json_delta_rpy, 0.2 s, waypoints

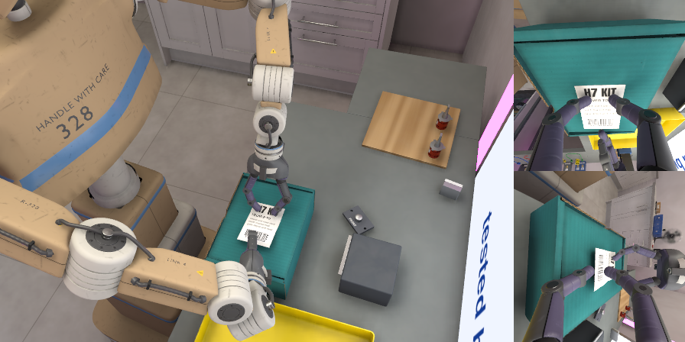R 413 -41 127, -39 73 -56, -8 58 81, 14, tips 0 -16 146, 0 15 147. L 400 67 110, 5 -34 -94, 100 9 2, 25, tips 0 22 147, 0 -20 147. Base. Camera 666 -408 985, -30 52 -80, 91 42 -7

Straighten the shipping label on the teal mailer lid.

{"right": {"position": {"x": 1.1, "y": -5.7, "z": 3.4}, "grip": 0.26, "thumb": {"thumb_x": 0.0, "thumb_y": -14.0, "thumb_z": 0.7}, "index": {"index_x": 0.0, "index_y": 14.0, "index_z": 0.0}}, "left": {"position": {"x": -1.6, "y": 3.0, "z": -2.7}, "rotation": {"roll": 0.4, "pitch": 1.3, "yaw": 0.2}, "grip": 0.22, "thumb": {"thumb_x": 0.0, "thumb_y": 2.9, "thumb_z": 0.8}, "index": {"index_x": 0.0, "index_y": 0.1, "index_z": 0.1}}}
